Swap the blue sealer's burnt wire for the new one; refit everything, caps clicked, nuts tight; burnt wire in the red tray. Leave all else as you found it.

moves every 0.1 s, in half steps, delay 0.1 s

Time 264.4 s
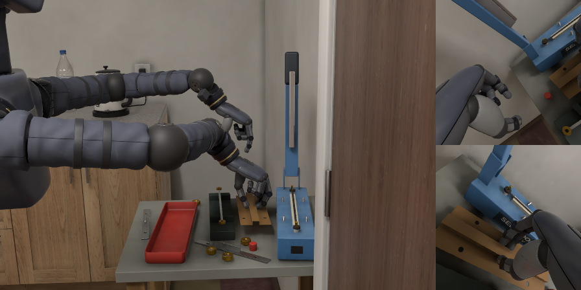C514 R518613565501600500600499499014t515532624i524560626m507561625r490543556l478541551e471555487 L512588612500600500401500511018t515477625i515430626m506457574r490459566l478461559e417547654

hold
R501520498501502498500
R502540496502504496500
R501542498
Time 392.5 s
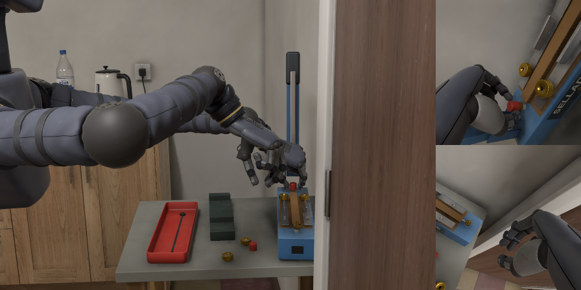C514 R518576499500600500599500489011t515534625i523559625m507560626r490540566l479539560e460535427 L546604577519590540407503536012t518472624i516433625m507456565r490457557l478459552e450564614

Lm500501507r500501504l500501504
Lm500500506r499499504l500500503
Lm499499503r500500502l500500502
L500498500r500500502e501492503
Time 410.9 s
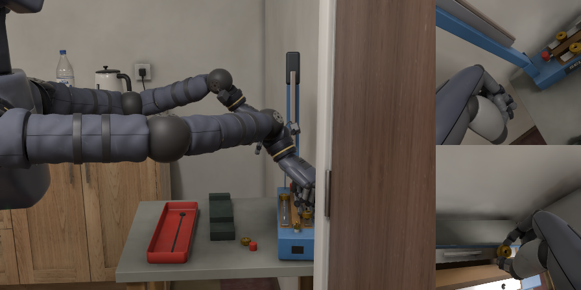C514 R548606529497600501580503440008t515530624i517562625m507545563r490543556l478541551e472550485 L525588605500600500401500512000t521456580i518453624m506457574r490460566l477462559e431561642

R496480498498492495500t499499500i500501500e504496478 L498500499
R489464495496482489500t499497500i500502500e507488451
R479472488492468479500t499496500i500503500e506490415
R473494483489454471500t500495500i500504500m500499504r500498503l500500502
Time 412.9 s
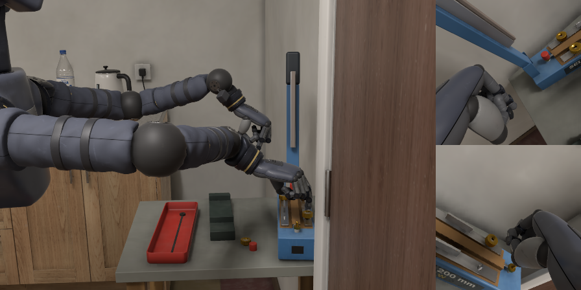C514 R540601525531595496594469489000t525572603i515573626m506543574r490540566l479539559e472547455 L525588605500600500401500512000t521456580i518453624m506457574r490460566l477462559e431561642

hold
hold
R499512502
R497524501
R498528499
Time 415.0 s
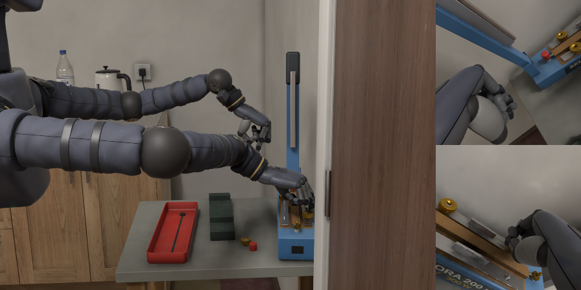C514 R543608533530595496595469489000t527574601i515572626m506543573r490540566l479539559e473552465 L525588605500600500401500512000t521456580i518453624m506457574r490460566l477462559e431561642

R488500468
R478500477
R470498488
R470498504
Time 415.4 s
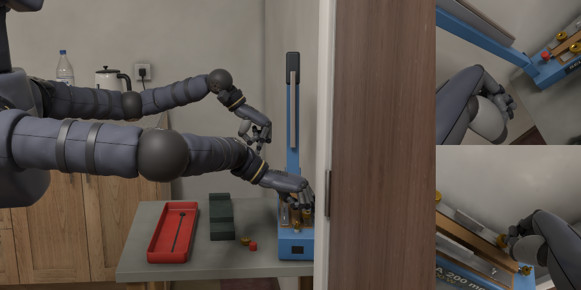C514 R542608527531595496594469489000t527575600i514575626m506543573r490540566l479539559e472551459 L525588604500600500401500512000t521456580i518453624m506457574r490460566l477462559e431561642

R475500515
R485500524
R491500529
R499500535
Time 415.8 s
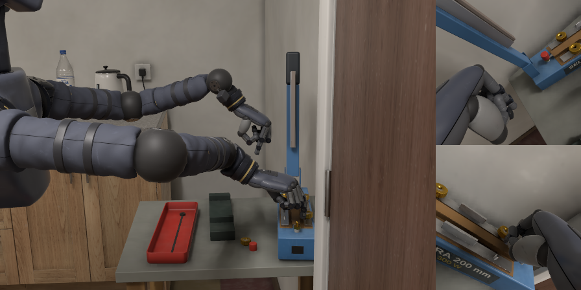C514 R538608527531595496594469488000t527575600i514573626m506543573r490540566l479539559e472551458 L525588605500600500401500512000t521456580i518453624m506457574r490460566l477462559e431561642

R511500538 L499502506
R521500527
R526500510 L503500499
R526500492
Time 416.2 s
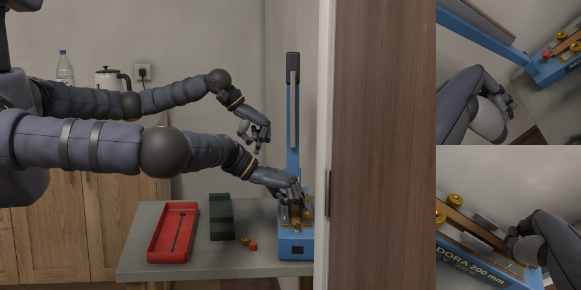C514 R539608535531595496594469489000t527575600i514572625m506543573r490540566l479539559e473551465 L524588606500600500401500512000t521456580i518453624m506457574r490460566l477462559e431561643

R523498484 L500498496
R515498478
R509500471 L500500500
R500500467
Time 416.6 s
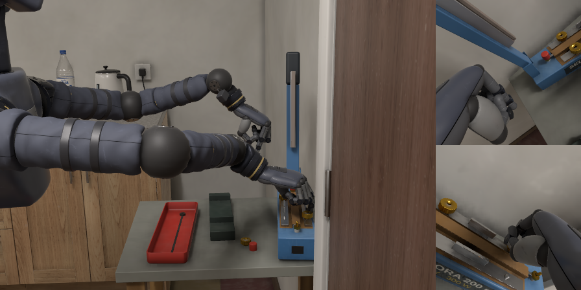C514 R543608533530595496595469489000t527575600i515571625m506543573r490540566l479539559e473551464 L525588605500600500401500512000t521456580i518453624m506457574r490460566l477462559e431561642

R490500465
R479498475
R472498489
R471498504 L498500504
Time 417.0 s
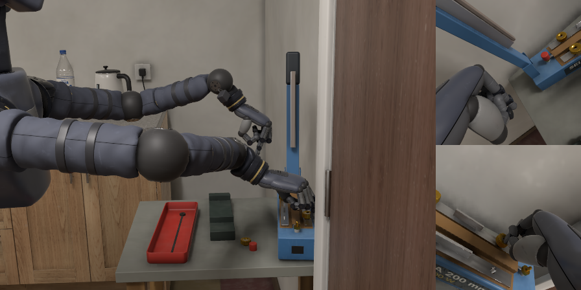C514 R542608526530595496595469489000t527576599i514574626m506543573r490540566l479539559e472551459 L525588604500600500401500512000t521456580i518453624m506457574r490460566l477462559e431561642

R475500517
R485500522
R492500527
R499500535
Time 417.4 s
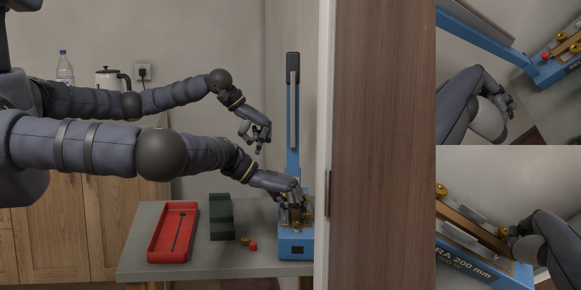C514 R537608528531595495594469488000t527576599i514573626m506543573r490540566l479539559e472551458 L525588604500600500401500512000t521456580i518453624m506457574r490460566l477462559e431561642

R511500538i501497500 L499502506
R521500527
R527500508 L501502498
R526500492 L501498494
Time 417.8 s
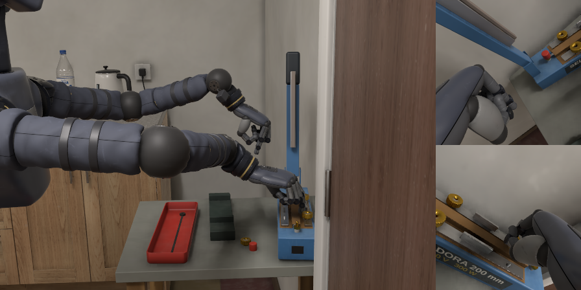C514 R539607535531595496594469489000t527576600i514572626m506543573r490540566l479539559e473551465 L524588606500600500401500512000t521456580i518453624m506457574r490460566l477462559e431561643

R521500488
R513500491
R506500492
L501500498
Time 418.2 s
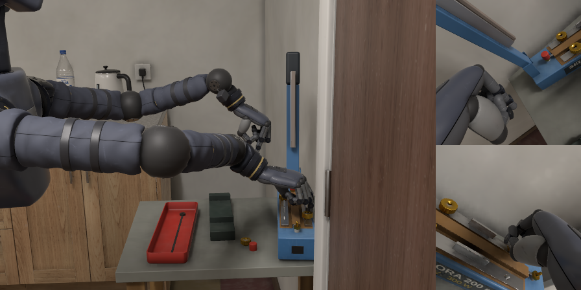C514 R543608533530595496595469489000t527575599i514571625m506543573r490540566l479539559e473551465 L524588605500600500401500512000t521456580i518453624m506457574r490460566l477462559e431561642

R500500496 L501500498
hold
hold
R502500486
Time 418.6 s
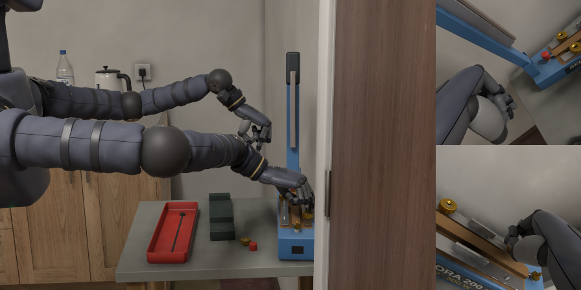C514 R543608533530595496595469489000t527576599i515572626m506543573r490540566l479539559e473551465 L525588605500600500401500512000t521456580i518453624m506457574r490460566l477462559e431561642

R504500473
R500500467
R490500469 L497498497
R477498478
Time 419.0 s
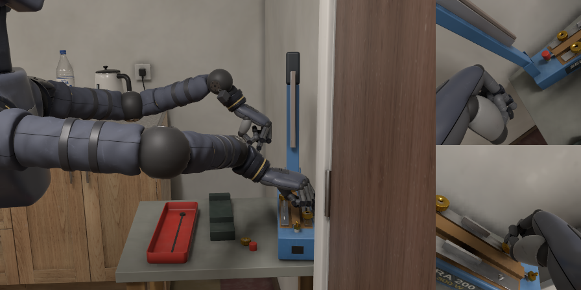C514 R544608531531595496595469489000t527576599i515575626m506543573r490540566l479539559e473551462 L525589605500600500401500512000t521456580i518453624m506457574r490460566l477462559e431561642

R473498487
R482498496
R493500501
hold
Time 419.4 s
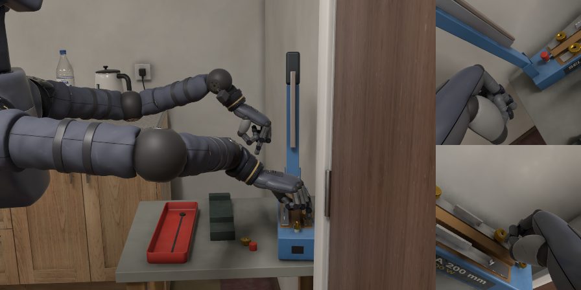C514 R540607526531595496594469489000t527576599i514573626m506543573r490540566l479539559e472550457 L525588604500600500401500512000t521456580i518453624m506457574r490460566l477462559e431561642

hold
R490500508
R482500516
R483500523
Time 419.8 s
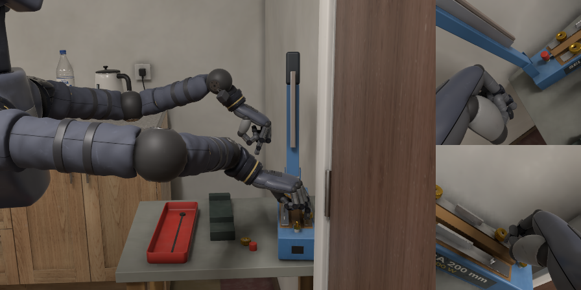C514 R539608527531595496594469489000t527576599i514573626m506543573r490540566l479539559e472550458 L525588605500600500401500512000t521456580i518453624m506457574r490460566l477462559e431561642

R488500530
R498500537
R513500535
R523500522
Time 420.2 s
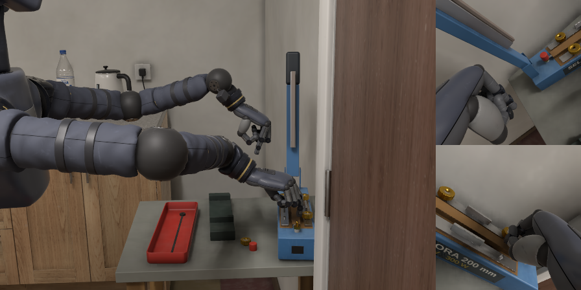C514 R537607531531595496594469488000t527576599i514571625m506543573r490540566l479539559e472551461 L524588604500600500401500512000t521456580i518453624m506457574r490460566l477462559e431561642

R525500507
R525500494
R522500486
R516500479
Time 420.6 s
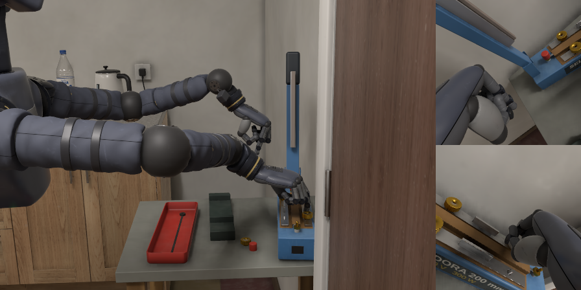C514 R542608534530595496595469489000t527576599i514572625m506543573r490540566l479539559e473551466 L525588605500600500401500512000t521456580i518453624m506457574r490460566l477462559e431561642

R509500471 L501500498
R500500467
R490500465
R478498477
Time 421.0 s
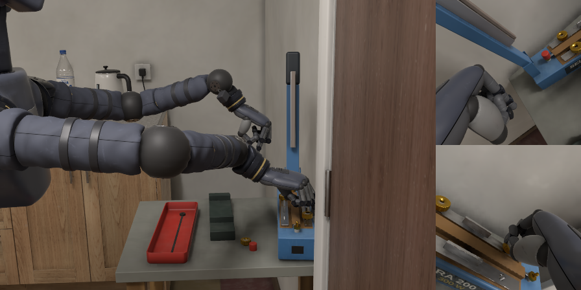C514 R544608530530595496595469489000t527577598i514575626m506543573r490540566l479539559e473551462 L525589605500600500401500512000t521456580i518453624m506457574r490460566l477462559e431561642

R471498491 L497496501
R471498504
R475500515
R484500521500500500500 L499502502
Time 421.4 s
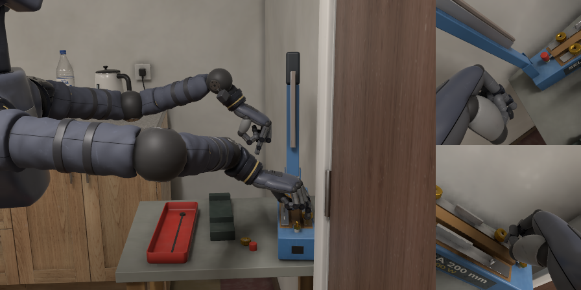C514 R539607527531595496594469489000t527577599i514573626m506543573r490540566l479539559e472550458 L525588604500600500401500512000t521456580i518453624m506457574r490460566l477462559e431561642

R489500528
R498500537 L499500502
R511502538
R521502525 L502502505
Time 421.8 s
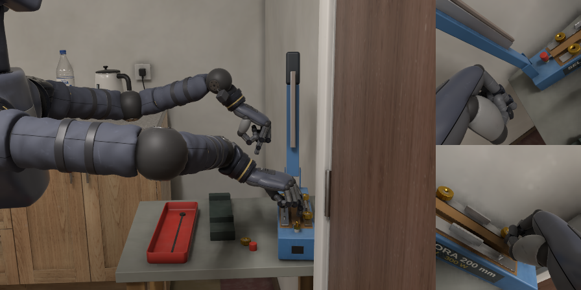C514 R537607531531595496594469488000t527576599i514570625m506543573r490540566l479539559e472551461 L524588604500600500401500512000t521456580i518453624m506457574r490460566l477462559e431561642

R525500507
R526498492 L500498496
R522498486
R516498479 L499500497
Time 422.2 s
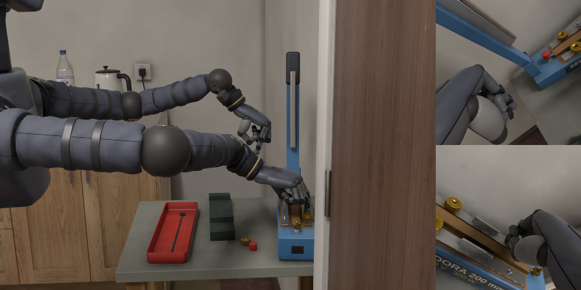C514 R542608534530595496595469489000t527576599i514571625m506543573r490540566l479539559e473551466 L525588605500600500401500512000t521456580i518453624m506457574r490460566l477462559e431561642

R510500469e498504475
R500500467e496508470
R489500466e496502470
R478498477
